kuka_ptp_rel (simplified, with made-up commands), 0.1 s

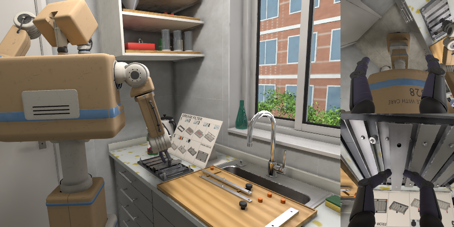R joints 1 16 -11 97 9 -88 -31, 360 -377 43, 17 -25 -95, 83 56 0, 23, tips 0 -20 145, 0 20 146. L joints 148 -6 -102 89 -70 57 -81, 284 14 504, 0 0 -100, 0 -100 0, 126, tips 0 75 146, 0 -74 147. Torso joints 660. Base. Camera -894 -419 552, 99 1 -17, 0 -100 -4

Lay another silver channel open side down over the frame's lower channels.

R: PTP_REL {A1 -0.02, A2 -0.04, A3 -0.15, A4 -0.41, A5 0.04, A6 0.43, A7 0.12}
R: GRIP(8.5)
